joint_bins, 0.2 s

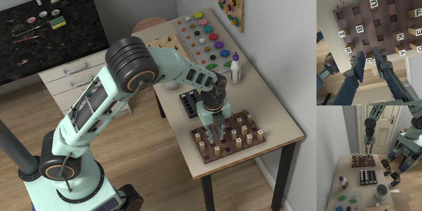R joints 27 40 25 109 -27 37 -60, 491 -57 90, -1 0 -100, 96 -26 -1, 22. Torso joints 315. Base. Camera 95 -621 1126, 23 60 -76, 83 -54 -17

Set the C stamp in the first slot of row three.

135 130 124 134 125 118 123 41 128 128 128 128
